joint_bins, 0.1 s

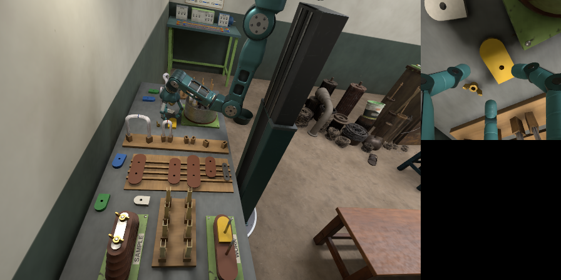R joints 13 -3 115 -26 -81 -140, 384 -122 67, 0 0 -100, -55 83 0, 63, tips 0 -40 153, 35 20 153, -34 20 153. Torso joints 761. Base. Camera 284 804 699, -12 -76 -64, -99 2 16

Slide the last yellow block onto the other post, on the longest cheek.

128 128 128 128 128 128 105 128 128 128 129 128 128 128 128 128 128 128 128 128
